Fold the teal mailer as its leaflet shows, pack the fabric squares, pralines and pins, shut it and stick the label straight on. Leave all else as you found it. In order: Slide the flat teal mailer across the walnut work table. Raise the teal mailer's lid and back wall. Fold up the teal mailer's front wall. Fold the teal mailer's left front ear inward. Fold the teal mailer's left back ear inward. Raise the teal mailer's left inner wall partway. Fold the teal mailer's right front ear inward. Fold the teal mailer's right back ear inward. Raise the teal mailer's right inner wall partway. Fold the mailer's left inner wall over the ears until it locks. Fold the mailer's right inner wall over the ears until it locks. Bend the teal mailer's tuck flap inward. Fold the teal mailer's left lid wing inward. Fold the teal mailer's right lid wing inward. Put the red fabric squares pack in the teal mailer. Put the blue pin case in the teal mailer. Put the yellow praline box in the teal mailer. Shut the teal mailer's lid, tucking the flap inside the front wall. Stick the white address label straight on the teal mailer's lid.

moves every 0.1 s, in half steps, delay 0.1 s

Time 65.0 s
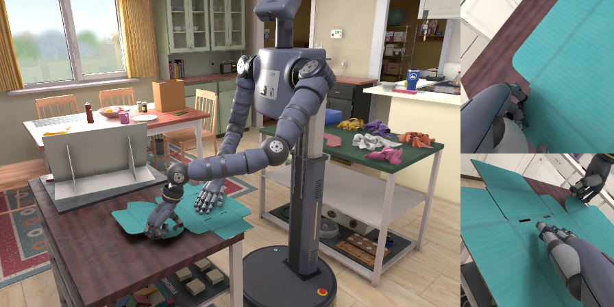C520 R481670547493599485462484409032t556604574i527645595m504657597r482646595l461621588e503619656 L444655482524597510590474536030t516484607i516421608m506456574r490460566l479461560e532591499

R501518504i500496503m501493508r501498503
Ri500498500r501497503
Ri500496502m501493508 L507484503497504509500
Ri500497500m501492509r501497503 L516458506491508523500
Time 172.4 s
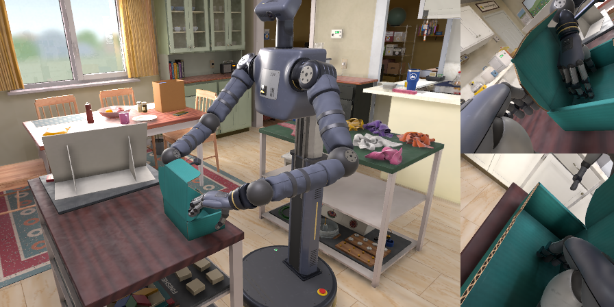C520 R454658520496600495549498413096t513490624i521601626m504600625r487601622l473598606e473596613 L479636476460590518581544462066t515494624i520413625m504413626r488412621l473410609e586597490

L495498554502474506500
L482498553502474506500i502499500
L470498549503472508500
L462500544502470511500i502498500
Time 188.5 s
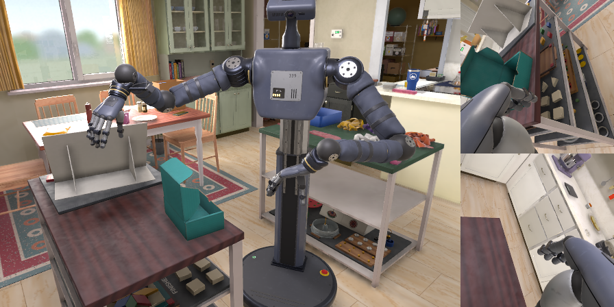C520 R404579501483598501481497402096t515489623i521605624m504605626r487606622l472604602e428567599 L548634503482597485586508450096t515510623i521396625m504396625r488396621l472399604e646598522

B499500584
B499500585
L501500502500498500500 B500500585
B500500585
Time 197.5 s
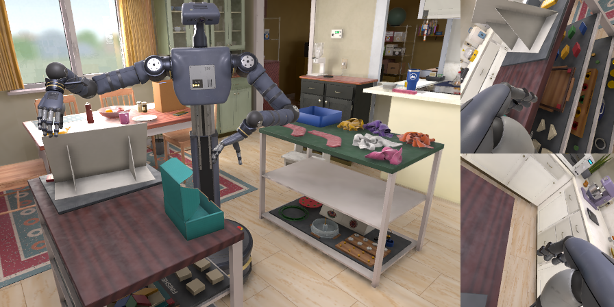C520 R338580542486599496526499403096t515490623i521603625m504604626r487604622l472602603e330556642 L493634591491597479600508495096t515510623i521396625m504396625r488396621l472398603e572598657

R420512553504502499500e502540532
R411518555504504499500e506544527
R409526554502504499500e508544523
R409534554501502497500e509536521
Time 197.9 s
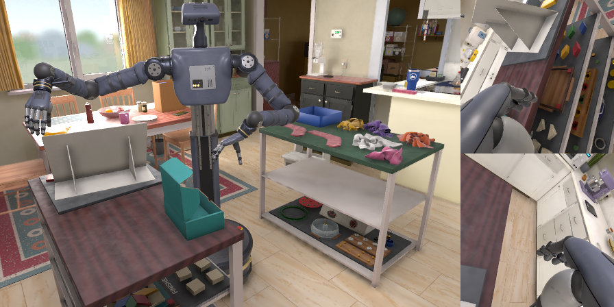C520 R320581554487599497524500403096t515490623i521604625m504604626r487604622l472602603e329562650 L493634591491597479600508495096t515510623i521396625m504396625r488396621l472398603e572599657

R411542555501502497500
R416550554
R424558556500502500500
R434562563
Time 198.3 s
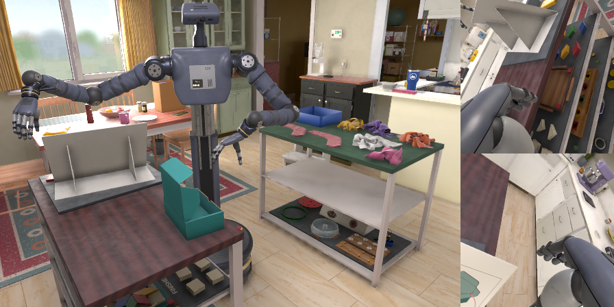C520 R300590565489599496523499403096t515490623i521604625m504604626r487604622l472602603e331570655 L493634591491597479600508495096t515510623i521396625m504396625r488396621l472398603e572598657

R446564570498500501500
R459566576498500504500
R470570578498498504500
R480574578499496503500
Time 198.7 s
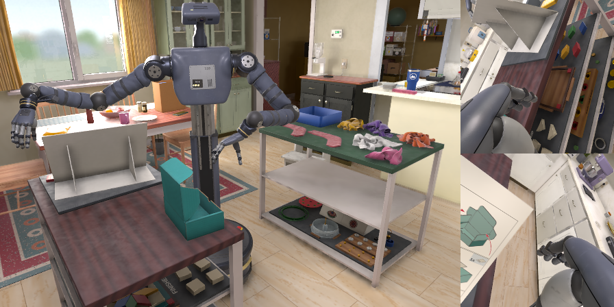C520 R288604580488599495523497403096t515490623i521604625m504604626r487604622l472602603e335579662 L493634591491597479600508495096t515510623i521396625m504396625r488396621l472398603e572598657

R489576577501496504500
R497578574501496504500
R503580573501496504500
R508584569501494504500
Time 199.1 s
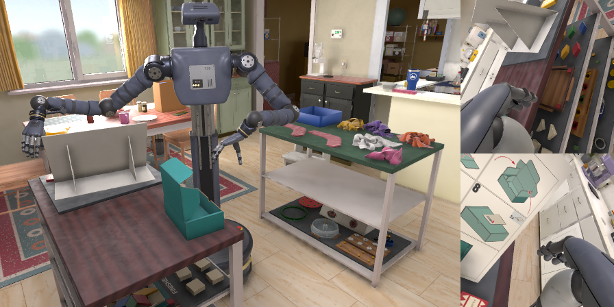C520 R285621597486599493526497403096t515490623i521604625m504604626r487604622l472602603e341588672 L493634591491597479600508495096t515510623i521396625m504396625r488396621l472398603e572598657

R508566552499496503500
R504530524
hold
hold
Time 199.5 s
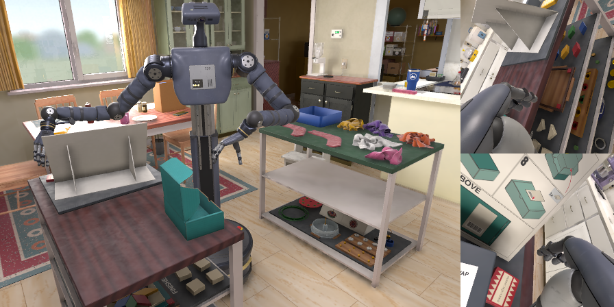C520 R286634609484598492528497404096t515490623i521604625m504604626r487604622l472602603e347594679 L493634591491597479600508495096t515510623i521396625m504396625r488396621l472398603e572598657

R502500499
hold
hold
R499498503
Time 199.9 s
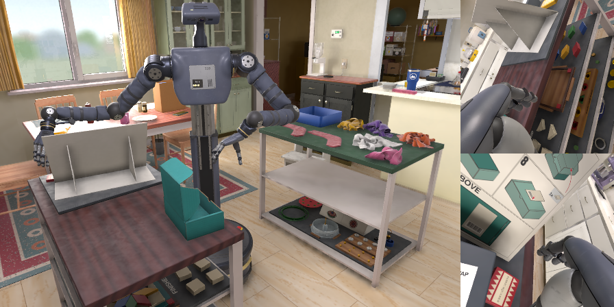C520 R286634608484598493528497404096t515490623i521604625m504604626r487604622l472602603e347594678 L493634591491597479600508495096t515510623i521396625m504396625r488396621l472398603e572598657

R501496504
hold
hold
R500506500t500502501i500499501l500499501
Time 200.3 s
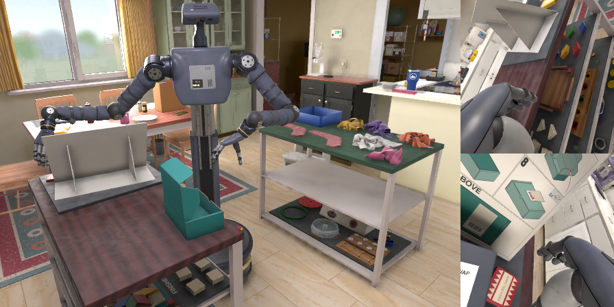C520 R286633609484598493528497404096t515490623i521604625m504604626r487604622l472602603e347594679 L493634591491597479600508495096t515510623i521396625m504396625r488396621l472398603e572598657

R498530501500498500500t500506501i500493501m500491500r500492500l500496502
R499556503i500494501m500490500r500490500
R498570501i500492500m500496500l500498501
R494568499t500503500m500497500
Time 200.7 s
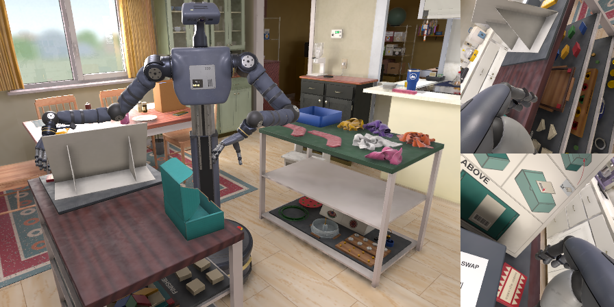C520 R286642609485599493529497404084t515496625i521595627m504595626r487596622l473599605e348595678 L493634591491597479600508495096t515510623i521396625m504396625r488396621l472398603e572598657

R493548497t500504500l500499500
R496530498t500509501i500505500m500496500l500496502
R497524499t500502500i500503500m500499500l500501500
R497522499t500504501i500497500m500499500l500498501
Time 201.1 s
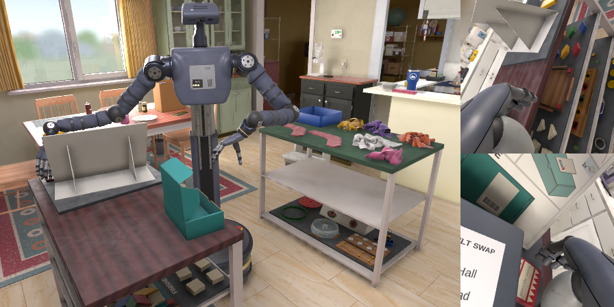C520 R285652609485599493529497404078t515502625i521596627m504593626r487595622l472597606e349596674 L493634591491597479600508495096t515510623i521396625m504396625r488396621l472398603e572598657

R499512498t500512501i500489500m500497500l500498501
Rt500498499i500502499m500501500
R500500500t500498499i500504499m500500499
Rt500492499i500504499m500502500
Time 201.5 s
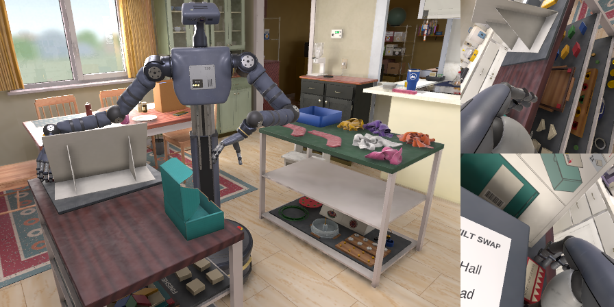C520 R284654608484598492529497404071t515506625i521592626m504592626r487595622l473595607e349597673 L493634591491597479600508495096t515510623i521396625m504396625r488396621l472398603e572598657

Rt500500499i500498500m500496500r500497500l500496501
Rt500510500i500489500m500488500r500489500l500489502
Ri500489500
Rt500511500i500490500m500488500r500489500l500493501
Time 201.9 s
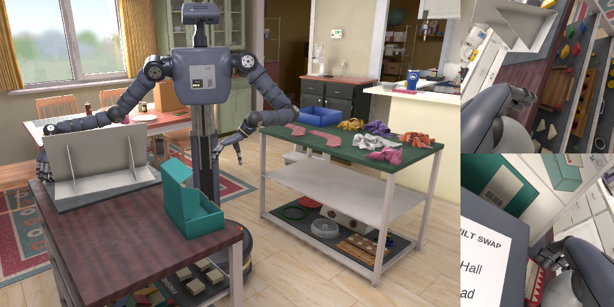C520 R284654609484598492529497404065t515507625i521588626m504586625r487588622l473587609e349597672 L493634591491597479600508495096t515510623i521396625m504396625r488396621l472398603e572598657

Rt500503500i500490500m500499500r500490500l500494500
Ri500501500m500499500r500496500l500497500
Rt500509499i500500499m500498499
Rt501515498i500498499m500497499
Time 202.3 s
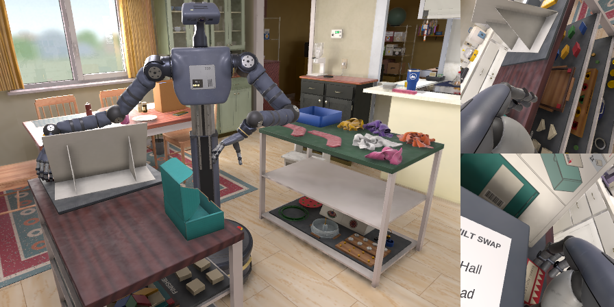C520 R284654609484598492529497404058t515510625i521582626m504582625r487578622l473580609e349597672 L493634591491597479600508495096t515510623i521396625m504396625r488396621l472398603e572598657

Rt500513499i500496500m500496499
Rt500513499i500491500m500491499r500496500l500497500
Ri500490500m500490499
hold
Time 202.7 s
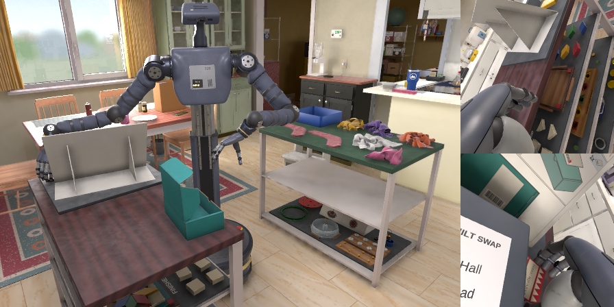C520 R284654609484598492529497404055t515513624i521583625m504583625r487578622l473579609e349597672 L493634591491597479600508495096t515510623i521396625m504396625r488396621l472398603e572598657

Rt500514498i500492499m500492499
hold
hold
R503482501 L521492488501496504500t500489501i500510501m500508500r500509500l500506503
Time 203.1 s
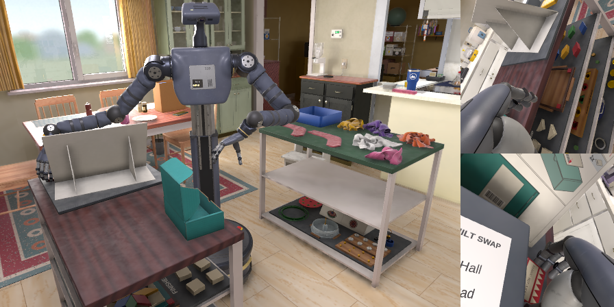C520 R284654609484598492529497404055t515512624i521581625m504582625r487576622l473578609e349597672 L493634591491597479600508495096t515510623i521396625m504396625r488396621l472398603e572598657

R507462503 L542486477504490509500t500486501i500514501m500512500r500512500l500509504
R511444505 L552484473505488511500i500512500m500512500r500512500l500509504
R512432507 L552482473505490511500t500496500i500502500m500505500r500505500l500503501
R512424507 L550482471505490511500t500499500i500499500r500503500l500502501
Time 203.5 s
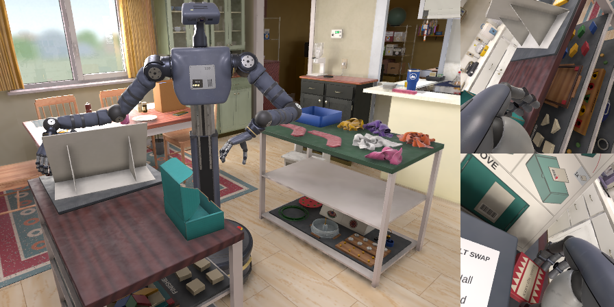C520 R286645609484598492529497404055t515512624i521581625m504582625r487576622l473578609e349596676 L502631587486597480599515502073t515497625i521410626m504408625r488408621l472406607e575596658

R511424502 L548484470505488511500i500501500m500502500l500502501
R513418484503500501500 L549484472505488511500t500499500
R515408466505502504500 L549484472505488511500l500501500
R515402458506502506500 L549484472502490511500
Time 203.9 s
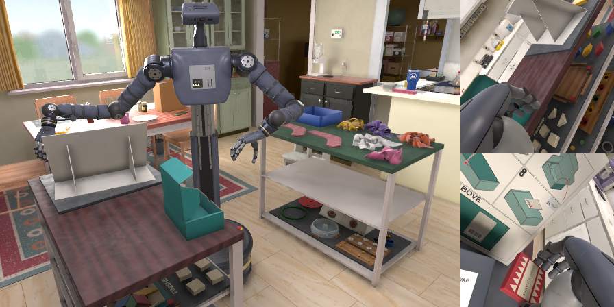C520 R289627607483598494529499404055t515512624i521581625m504582625r487576622l473578609e347594680 L512627580479596483597523511071t515497625i521410626m504410625r488409621l472408608e578593659

R515404458506502506500 L549484472502490511500
R514404457506502506500 L549482472505488511500l500501501
R514404457508502504500 L549482472505488511500
R517404457508502504500e462448472 L549484472504490509500
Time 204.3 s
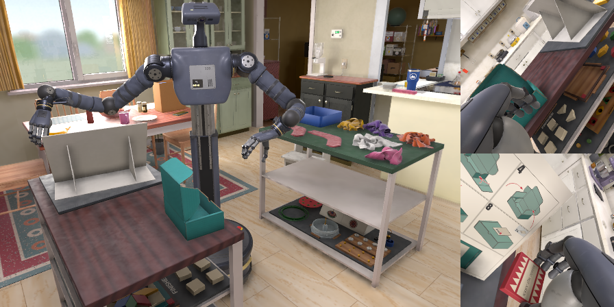C520 R292606598479598499527505404055t515512624i521581625m504582625r487576622l473578609e341587677 L523623574472594483593531520071t515496625i521410626m504410625r488409621l472408608e580591659

R517404457505504504500e463446470 L549484472504490509500l500499500
R515402458505504504500 L549484472505488511500
R515402458506502506500 L549484472505488511500
R514404457506502506500 L547484473505490511500
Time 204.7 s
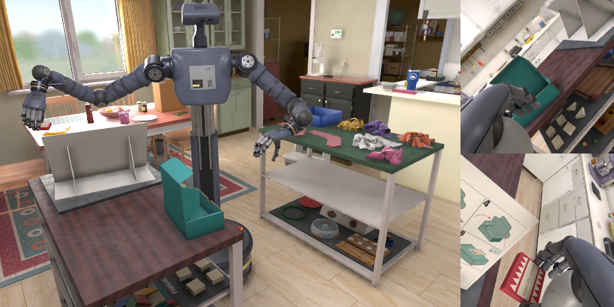C520 R295584589475597504524511404055t515512624i521581625m504582625r487576622l473578609e333575670 L534620568465592484588538529071t515496625i521410626m504410625r488409621l472408608e581590658

R514412459506502506500 L545484474504490509500
R509444477 L528490484
Rt499515499i500494500m501493499 L508498494501498502500
R498500501
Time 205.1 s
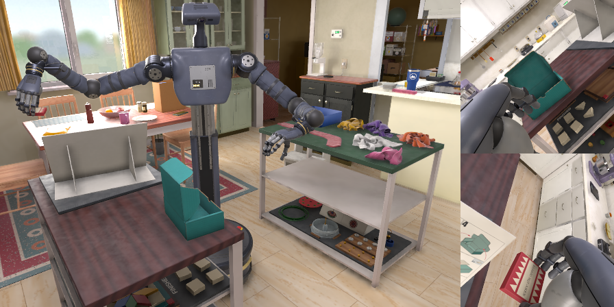C520 R298569582472596508523515404055t515512624i521581625m504582625r487576622l473578609e328562661 L541617564461591484584542535071t515496625i521410626m504410625r488409621l472409608e581589655

hold
hold
B500500505
L503500501 B500500514
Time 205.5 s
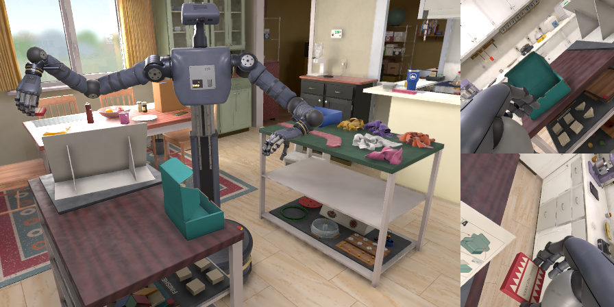C520 R297569582472596508523515404055t515512625i521582626m504582626r487576622l473578609e328562661 L541617564461591484584542535071t515496625i521410626m504410625r488409621l473409608e581589655

B500500525
B500500534
R504498499 L503500501 B500500542
R503500498 B500500550
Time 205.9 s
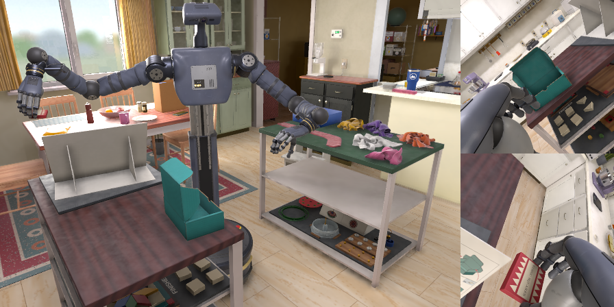C520 R307569569472596505531514406055t515512625i521582626m504582626r487576622l473578609e330562652 L551617571462591481580542542071t515496625i521410626m504410625r488409621l473409608e583589663

L501500502 B500500558
R502498499 L502500503 B500500564
B500500569
R503498501 B500500574
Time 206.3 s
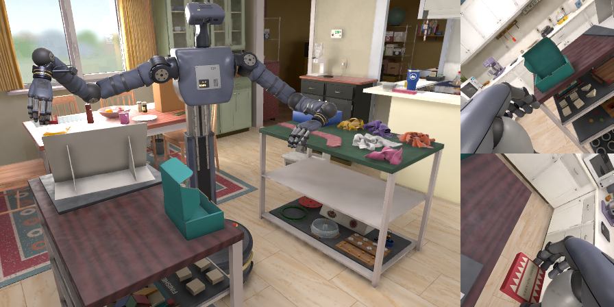C520 R332569543471596500548515413055t515512625i521582626m504582626r487576622l473578609e338561630 L571617590467591474571542556071t515496625i521410626m504410625r488409621l472409608e586589685

Rt501515498i499493499 B500500577
B500500579
B500500579
B500500579
